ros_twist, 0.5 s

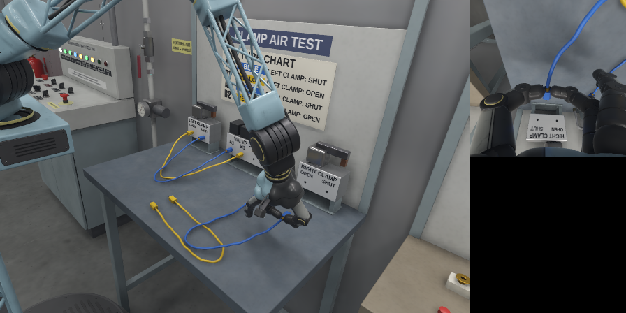R 531 -533 84, 37 5 -93, -11 99 1, 9, tips 0 -18 158, 30 93 177, 0 14 160, -30 93 177. Camera -47 -886 577, 66 62 -43, 70 -71 5

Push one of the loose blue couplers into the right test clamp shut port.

twist: {linear: {x: 0.235, y: -0.002, z: -0.004}, angular: {x: -0.01, y: 0.00, z: 0.07}}
gripper: {position: 0.000}
thumb: {thumb_x: 0.000, thumb_y: 0.006, thumb_z: -0.004}
index: {index_x: 0.000, index_y: 0.004, index_z: -0.001}
middle: {middle_x: 0.000, middle_y: -0.006, middle_z: -0.006}
ring: {ring_x: 0.000, ring_y: 0.005, ring_z: -0.002}
